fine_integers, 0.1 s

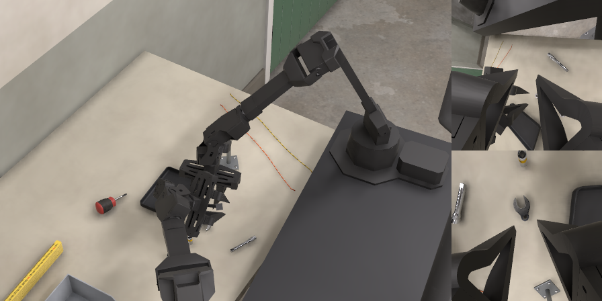R 388 -161 800, 0 15 -99, 99 15 2, 31. L 315 -96 889, -31 -67 -67, 2 70 -71, 27. Camera -194 933 2268, 30 -63 -72, -90 -44 0
38769,-16145,79951,-19713,-23082,-1756,3121,31518,-9598,88898,-2039,-26316,10927,2722

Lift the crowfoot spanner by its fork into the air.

38780,-15956,79743,-19777,-23011,-1772,3122,31493,-9590,88778,-2005,-26300,10957,2723
